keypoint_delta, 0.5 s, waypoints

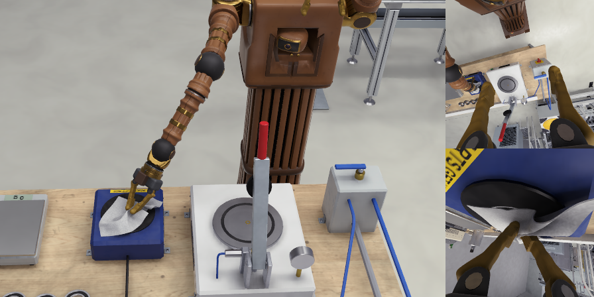R -205 1453 1377, -43 74 -51, 77 1 -64, 4. L 347 914 1701, 0 100 0, 100 0 8, 100. Camera 2467, 3 65 76, 100 -5 0

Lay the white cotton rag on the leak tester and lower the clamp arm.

R500501500503501498496501503 L500500500500500499500500499
